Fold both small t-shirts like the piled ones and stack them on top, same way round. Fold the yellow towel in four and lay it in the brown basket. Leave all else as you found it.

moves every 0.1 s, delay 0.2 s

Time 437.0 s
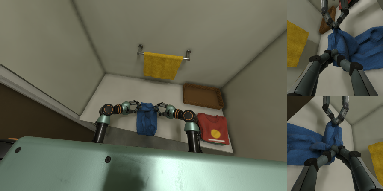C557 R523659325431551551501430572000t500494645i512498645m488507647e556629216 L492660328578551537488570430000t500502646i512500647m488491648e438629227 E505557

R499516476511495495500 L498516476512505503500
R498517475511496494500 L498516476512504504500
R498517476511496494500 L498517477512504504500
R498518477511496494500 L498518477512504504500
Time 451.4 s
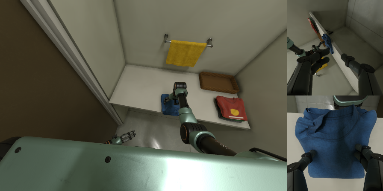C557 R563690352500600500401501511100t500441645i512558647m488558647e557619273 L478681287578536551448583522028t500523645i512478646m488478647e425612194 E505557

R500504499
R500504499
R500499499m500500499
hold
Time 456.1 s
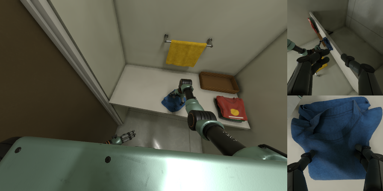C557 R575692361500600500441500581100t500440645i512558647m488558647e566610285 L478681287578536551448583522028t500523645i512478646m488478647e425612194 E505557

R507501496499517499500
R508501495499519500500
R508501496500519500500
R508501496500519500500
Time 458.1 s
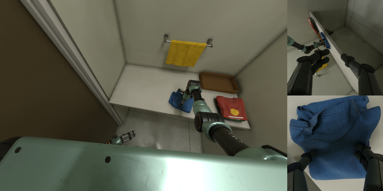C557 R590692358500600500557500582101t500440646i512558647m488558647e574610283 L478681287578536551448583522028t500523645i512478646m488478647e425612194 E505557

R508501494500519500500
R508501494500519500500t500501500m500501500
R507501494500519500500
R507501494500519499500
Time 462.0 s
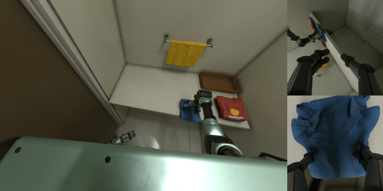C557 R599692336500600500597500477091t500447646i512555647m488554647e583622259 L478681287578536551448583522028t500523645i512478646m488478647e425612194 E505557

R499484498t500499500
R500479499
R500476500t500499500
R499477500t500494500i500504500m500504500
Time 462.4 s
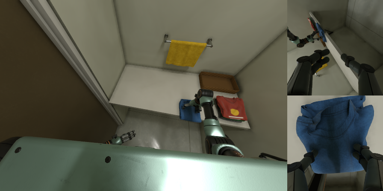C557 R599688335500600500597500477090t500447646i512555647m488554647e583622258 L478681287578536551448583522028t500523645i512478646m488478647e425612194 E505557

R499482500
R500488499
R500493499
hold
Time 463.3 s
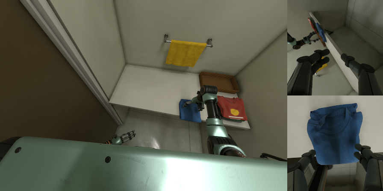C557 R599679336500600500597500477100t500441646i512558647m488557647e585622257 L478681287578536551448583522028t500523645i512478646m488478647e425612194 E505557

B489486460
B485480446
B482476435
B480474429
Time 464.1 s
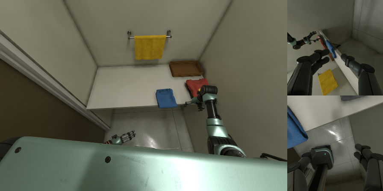C557 R599679335500600500597500477100t500441646i512558647m488557647e582622260 L478680287578536551448583522028t500523645i512478646m488478647e423612193 E505557

B488484456
B493490473
hold
hold
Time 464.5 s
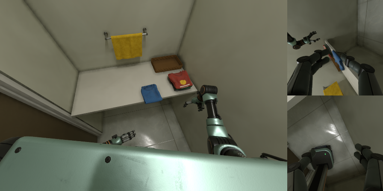C557 R599679336499600500597501477100t500441646i512558647m488557647e583622259 L478680287578536551448583522028t500523645i512478646m488478647e423612195 E505557

hold
hold
hold
hold
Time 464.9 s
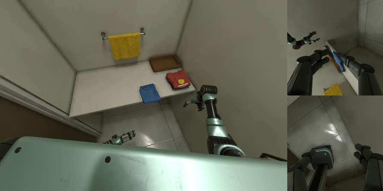C557 R599679335500600500597500477100t500441646i512558647m488557647e586622257 L478681287578536551448583522028t500523645i512478646m488478647e425612194 E505557

hold
hold
hold
R495501501501496501500t500506500i500496500m500495500 L500501502t500505500i500495500m500495500
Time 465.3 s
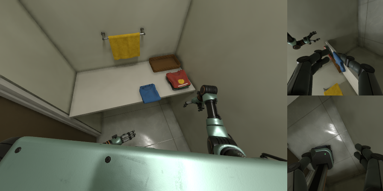C557 R599679336500600500597500477100t500441646i512558647m488557647e585622257 L478680287578536551448583522028t500523645i512478646m488478647e424612194 E505557

R492503502503492502500t500513500i500489500m500488500 L500502504499499500500t500513500i500486500m500487500
R487506503504488503500m500488500 L501503506498498499500t500513500i500487500m500487500
R484507504506485504500i500489500m500488500 L501505508498498499500
R482508504506483505500t500504500i500489500m500488500 L501506510498498499500
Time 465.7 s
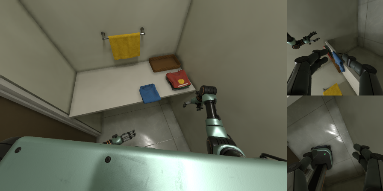C557 R597680336498600502599502484086t500448646i512552647m488551647e585622257 L478681288578536551448583520042t500530646i512471647m488471647e425613195 E505557

R482508505506483505500t500503500i500489500m500490500 L501506510
R482508505507483505500t500505500i500495500m500495500 L501505510498498500500
R482507505508484504500t500507500i500495500m500496500 L501505510497498500500
R482506504508484504500t500504500i500500499m500499500 L501504510497498499500
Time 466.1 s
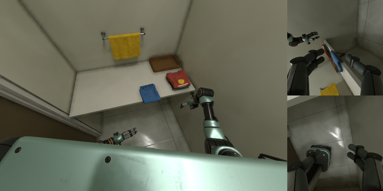C557 R590683339490599509599509508067t500454646i512540647m488538647e582623255 L479684293577537552449584517055t500536645i512465647m488465647e427615198 E505557

R482506504508484504500t500505499i500491499m500492499 L502504511498498499500
R481506504508483503500t500503500i500497500m500499500 L502505511498498499500
R481505505509484503500t500507499i500495499m500495499 L502505511498498499500
R481504505509485503500t500502500i500501500m500503500 L502504511497498499500
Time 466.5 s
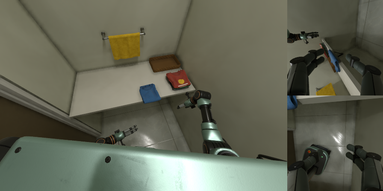C557 R582687341482597517594512532057t500460645i512535646m488534646e580625253 L480686297576538553449585512055t500536645i512465647m488465647e428618201 E505557

R482505504510485503500t500501500 L502504511497498499500
R482504504510484502500 L502504511497498499500
R482504504510485502500 L502504511498498499500
R481503504511485501500 L503504512498498499500
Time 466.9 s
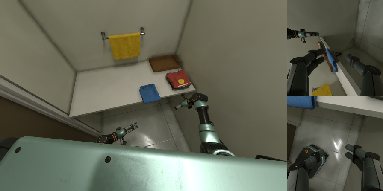C557 R575689344474593524584510554054t500464645i512534646m488535646e578626252 L481688302575539553450586507055t500536645i512465647m488465647e430620205 E505557

R482503504512486501500 L503503512497498499500
R482502504512486501500 L503503512497497499500
R482502503512486501500 L503503512497497499500
R483501503513486500500 L503503513497498499500
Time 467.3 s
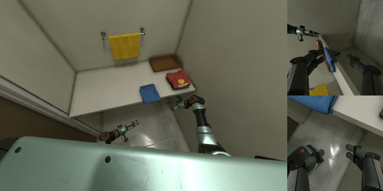C557 R567690346466588533570501571055t500464645i512535646m488536646e575627250 L482690308574540554451587502055t500536645i512465647m488465647e432623209 E505557

R483501504513487499500 L504503514497498499500
R483501504513488499500 L504503513498498499500
R483501504514488499500 L504502514498498499500
R484500503514488497500 L504502514497498498500
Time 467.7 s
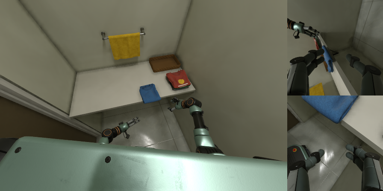C557 R559691349460582540555487582055t500464645i512535646m488536646e572628248 L484692313573541555453588497055t500536645i512465647m488465647e434625214 E505557

R485499503514489497500 L505501514497497498500
R485499503515489497500 L505502514497497499500
R486500503515490496500 L505501514497498499500
R487499503515491495500 L505501515497498498500
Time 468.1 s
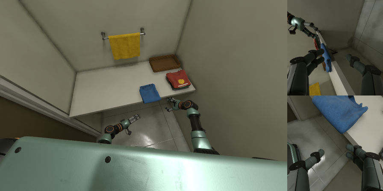C557 R553691350455575549540468586055t500464645i512535646m488536646e569629245 L486693319572541556455589492055t500536645i512465647m488465647e437627219 E505557

R487499502515491495500 L505501516497498498500
R488499502515492494500 L505500516497497499500
R488499502516492493500 L506500516497497499500
R490499502516493492500 L507499516497498498500
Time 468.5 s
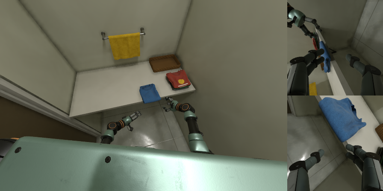C557 R547691352453567558526448581055t500464645i512535646m488536646e566630243 L488694326571542556457590487055t500536645i512465647m488465647e439628224 E505557

R491500501515493492500 L507499516497498498500
R492500501514495491500 L507498516497498498500
R493500501515495490500 L507498517497497498500
R493500499515496489500 L508498517497497498500
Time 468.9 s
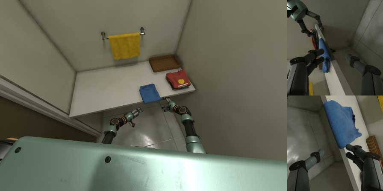C557 R544691354454558567511429570055t500464645i512535646m488536646e563630240 L491694333570543557460590481055t500536645i512465647m488465647e442630230 E505557

R495500499514496488500 L508497517497498498500
R496501499513497487500 L509497518497498498500
R497502498512498487500 L508497517497498498500
R497502497510499489500 L507497514497498498500
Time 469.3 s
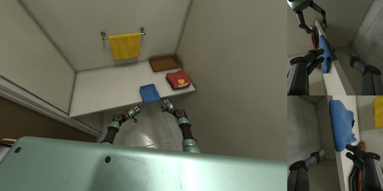C557 R541691354459551575494416554055t500464645i512535646m488536646e559631237 L494693341570543557464590476055t500536645i512465647m488465647e445630236 E505557

R499500498507499492500 L504497509
L502498504499499499500
hold
hold
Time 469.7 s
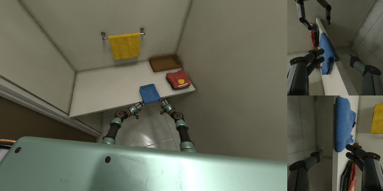C557 R541692354464547581481412543055t500464645i512535646m488536646e556631235 L497692346569544557466590472055t500536645i512465647m488465647e447630242 E505557

hold
hold
hold
R499498500 L500498498
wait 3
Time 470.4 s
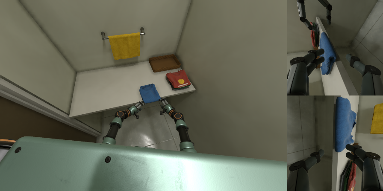C557 R540692354464547581481412543055t500464645i512535646m488536646e556631235 L497692346569544558467590472055t500536645i512465647m488465647e447630242 E505557

R499500503 L501500503
R498501507 L504501507
R497501512 L506502513
R496502515 L507503515500500501500
R495502516 L508502516
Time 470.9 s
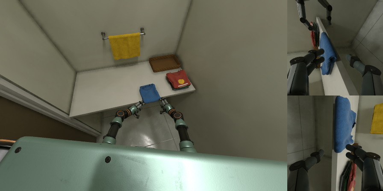C557 R540692355464547581481412543055t500464645i512535646m488536646e555631237 L498692347569543558467590472055t500536645i512465647m488465647e448630244 E505557

R495502515501500500500 L509502515
R495502515 L508502516
R496502514 L507502516
R497501512 L506502512
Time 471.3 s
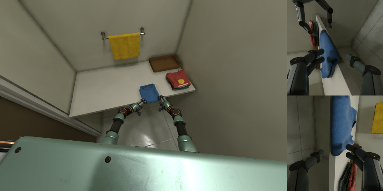C557 R538693362464547581481412543055t500464645i512535646m488536646e555630244 L501694354569544558466590472055t500536645i512465647m488465647e450630251 E505557

R497501508 L505501508
hold
R499499500 L500499500
hold
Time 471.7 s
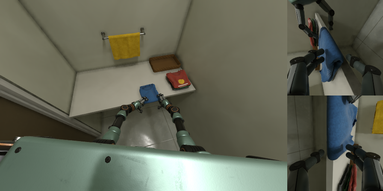C557 R537694367464546581481411542055t500464645i512535646m488536646e554628250 L504695359569544558466590472055t500536645i512465647m488465647e451629258 E505557

hold
Rt500504500i500496500m500496500 L500499500t500496500i500504500m500504500
Rt500505500i500495500m500495500 Lt500495500i500505500m500505500
R500499499
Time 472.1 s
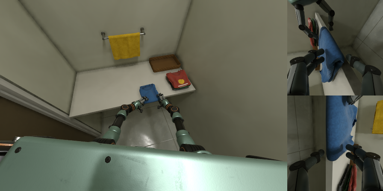C557 R537695368464546581481411542055t500464645i512535646m488536646e554628251 L504695360569544558466590472055t500536645i512465647m488465647e451628258 E505557

Rt500505500i500495500m500496500 Lt500495500i500505500m500505500
Rt500505500i500495500m500496500 Lt500495500i500505500m500505500
Rt500505500m500496500 Lt500495500i500505500m500505500
Rt500505500i500495500m500496500 Lt500495500i500505500m500505500
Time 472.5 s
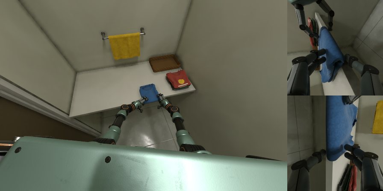C557 R537695367464547581481411542045t500468645i512530646m488531646e554628250 L504695360569544558466590472045t500532645i512469647m488469647e451628258 E505557

Rt500505500i500496500m500496500 Lt500495500i500505500m500505500
Rt500505500i500496500m500496500 Lt500495500i500505500m500505500
Rt500505500i500496500m500496500 Lt500495500i500505500m500505500
Rt500505500i500496500m500496500 Lt500495500i500505500m500505500
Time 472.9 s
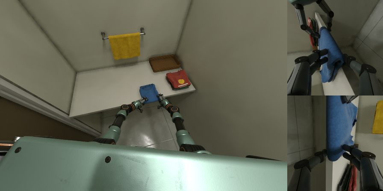C557 R537695367464546581481411542034t500474645i512525646m488527646e554628251 L504695360569544558466590472034t500526645i512475647m488475647e451628258 E505557

Rt500505500i500496500m500496500 Lt500495500i500505500m500505500
Rt500505500i500496500m500496500 Lt500495500i500505500m500505500
Rt500505500i500496500m500496500 Lt500495500i500505500m500505500
Rt500505500i500496500m500496500 Lt500495500i500505500m500505500
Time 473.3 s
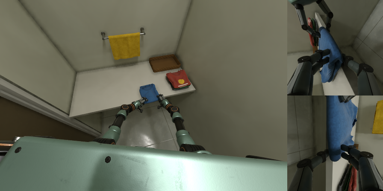C557 R537695367464547581481411542024t500480645i512520646m488522646e554628251 L504695360569544558466590472023t500520645i512480647m488480647e451628258 E505557

Rt500505500i500496500m500496500 Lt500495500i500505500m500505500
Rt500505500i500495500m500496500 Lt500495500i500505500m500506500
Rt500505500m500496500 Lt500495500i500506500m500506500
Rt500505500i500495500m500496500 Lt500495500i500506500m500506500
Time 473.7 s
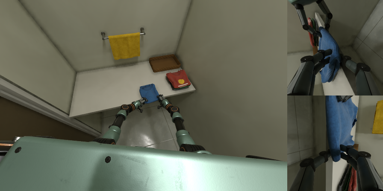C557 R537695367464547581481411542014t500486645i512516646m488518646e554628251 L504695360569544558466590472012t500515646i512485647m488485647e451628258 E505557

Rt500505500i500495500m500496500 Lt500494499i500507499m500507499
Rt500506500i500494500m500495500 Lt500493499i500508499m500508499
Rt500506499i500494499m500495500 Lt500498499i500508499m500509499
Rt500505499i500493499m500494500 L500499499t500496498i500505498m500505498
Rt500502499i500496499m500493500 Lt500484493i500514494m500515494
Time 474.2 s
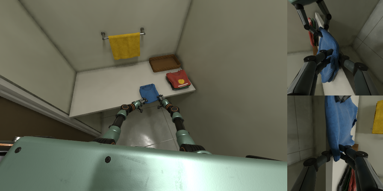C557 R537695367464546581481411542006t500491647i512513648m488514647e554628251 L504695360569544558466590472006t500512647i512489648m488488649e451628259 E505557

Rm500493499 Lt500472486i500521489m500522489
Rm500492498 Lt500466479i500527485m500528484
Rm500491498
Rt500504498 Lm500528485
Rt500510496i500492497m500493497 Lt500468480
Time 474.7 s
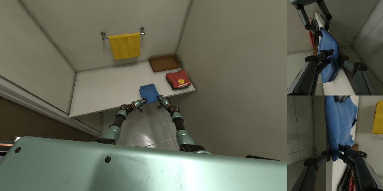C557 R537695367464546581481411542005t500489647i512512648m488510648e554628251 L504694360569544558466590472003t500511646i512490648m488490648e451628259 E505557

Rt500522489i500483492m500485492
Rt500532481i500475488m500477487
Rt500533478i500474486m500474485
Rt500532479m500474486
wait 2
